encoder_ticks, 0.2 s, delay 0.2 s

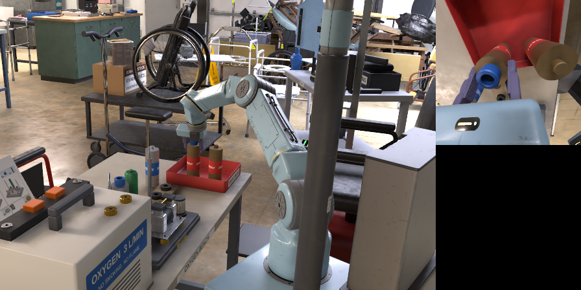R joints 37 60 29 60 -66 68 -131, 690 -342 150, 12 -32 -94, -93 -36 1, 49. Torso joints 499. Base. Camera -419 925 735, 59 -74 -32, -77 -64 4
2472,2726,2376,2725,1299,2821,560,49,499,0,0,2048

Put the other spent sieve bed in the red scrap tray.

2472,2727,2377,2724,1299,2822,559,64,499,0,0,2048
